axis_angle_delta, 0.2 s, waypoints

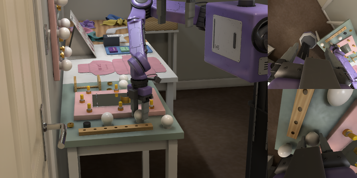R 423 -139 33, 0 0 -100, 42 -91 0, 46. L 420 180 453, 0 0 -100, 46 -89 0, 94. Base. Camera 968 1364 662, -31 -90 -31, -94 33 -2

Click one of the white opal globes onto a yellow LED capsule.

right position: -0.3 -0.2 3.6; gripper: 3.6
left position: 0.0 0.0 0.0
base: 0.0 0.0 0.0
